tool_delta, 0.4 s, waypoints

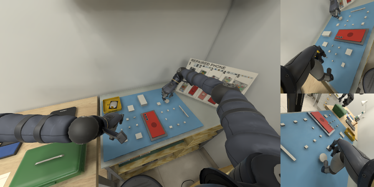R 210 529 509, -2 100 -2, -84 -3 -55, 22, tips 17 21 106, 17 73 108, 6 44 74, -10 40 66, -22 39 60. L -109 443 219, 0 100 0, -29 0 -96, 28, tips 16 -17 107, 16 -77 107, 6 -43 74, -10 -40 66, -21 -39 60. Base. Camera 1458, 0 68 73, 100 0 0

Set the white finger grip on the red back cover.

R501498527501499500499t500500500i500500500m500500499r500500500l500500500 L500500500500500500499t500500500i500500500m500500500r500499499l500500500 B500500500
